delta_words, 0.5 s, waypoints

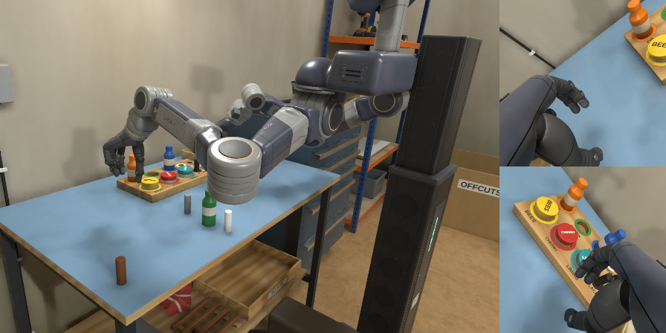R -93 374 1148, 0 100 0, -98 0 22, 42, tips 15 18 125, 24 75 125, 6 75 125, -10 40 66, -21 39 60. L -294 349 867, -1 100 0, 85 1 -53, 56, tips 15 -11 124, 24 -82 125, 7 -82 125, -10 -40 66, -21 -39 60. Base. Camera 501, 2 33 94, 100 -7 0

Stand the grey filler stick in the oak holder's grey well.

R right 1 away 1 close 1t500500500i500500500r500500500l501500499 L right 1 up 1 away 1 ccw 1 open 1t500500500i500500500m500500500r500500500l500500500 B499496655
